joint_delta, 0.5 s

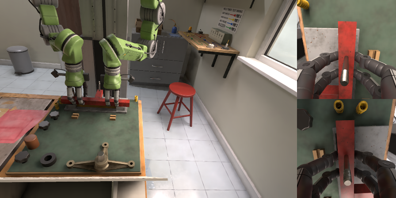R joints -33 -45 50 99 131 134 -16, 274 -66 62, -3 1 -100, -100 1 3, 19, tips 19 -18 146, 18 17 146, -18 18 146, -18 -18 146. L joints -30 -37 37 109 125 142 -26, 275 83 62, -3 1 -100, 100 -1 -3, 19, tips 18 17 146, 18 -18 146, -18 -18 146, -18 17 146. Torso joints 717. Base. Camera 872 153 487, -82 13 -55, 7 99 12

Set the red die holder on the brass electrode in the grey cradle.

R501503497498504498501503t500498500i500501500m500501500r500499500 L500500502495497503498503t500502500i500499500m500499500r500502500 B500500500
